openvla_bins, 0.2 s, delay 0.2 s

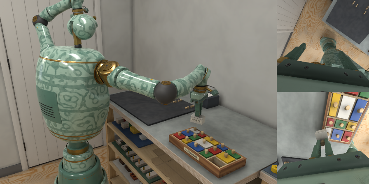R 305 108 1272, 2 94 34, -58 29 -76, 14. L -362 -372 1592, 7 91 41, 78 20 -59, 110. Base. Camera 680, -1 -94 -34

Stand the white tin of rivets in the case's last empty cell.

133 143 87 128 143 134 0 128 128 128 128 128 128 255 128 128 128
